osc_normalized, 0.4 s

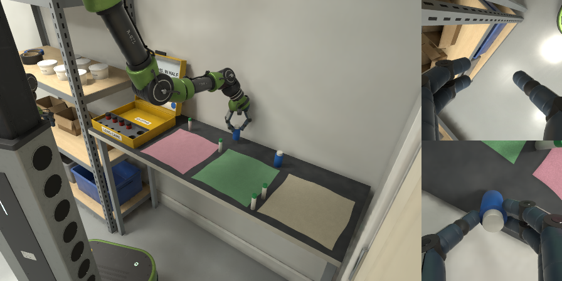R 512 -526 81, 0 0 -100, -27 96 0, 25, tips 0 -22 145, 12 20 147, -12 21 147. L 269 250 82, 47 8 -88, -87 -15 -48, 50, tips 0 34 145, 12 -32 147, -12 -32 147. Base. Camera -578 -662 718, 82 19 -54, 24 -97 2

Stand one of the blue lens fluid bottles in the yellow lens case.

[-0.007, 0.042, 0.237, 0.000, -0.001, 0.013, 0.83, 0.000, 0.000, 0.000, 0.000, 0.000, 0.000, 0.000, 0.000, 0.000, 0.000, 0.000, 0.000, 0.000, 0.000, 0.000, 0.21, 0.000, 0.000, 0.000, 0.000, 0.000, 0.000, 0.000, 0.000, 0.000, 0.000, 0.000, 0.000]
